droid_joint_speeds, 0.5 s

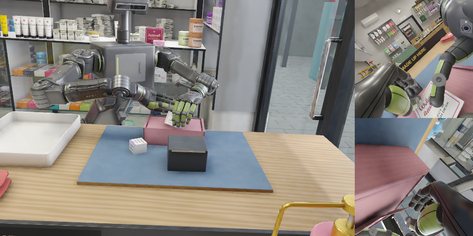R joints 72 46 -66 100 121 -52 -158, 513 -38 973, 62 77 -16, -72 47 -52, 18, tips 15 30 124, 21 63 125, 4 63 125, -12 64 121, -28 66 110. L joints 71 17 -59 74 85 -42 -20, 608 -81 955, 22 -46 -86, -40 76 -52, 5, tips 15 -37 123, 21 -57 126, 4 -58 125, -13 -58 121, -27 -60 109. Torso joints 322. Base. Camera 1417 -690 1357, -75 56 -35, 58 81 6

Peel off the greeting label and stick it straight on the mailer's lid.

[0.07, 0.02, -0.13, 0.31, -0.17, 0.22, 0.30, 0.81, 0.000, 0.000, 0.000, 0.000, 0.000, 0.000, 0.000, 0.000, 0.000, 0.000, 0.000, 0.000, 0.000, 0.000, 0.000, 0.00, 0.00, 0.00, 0.00, 0.00, 0.00, 0.00, 0.69, 0.000, 0.000, 0.000, 0.000, 0.000, 0.000, 0.000, 0.000, 0.000, 0.000, 0.000, 0.000, 0.000, 0.000, 0.000, 0.000, 0.000, 0.000, 0.000]
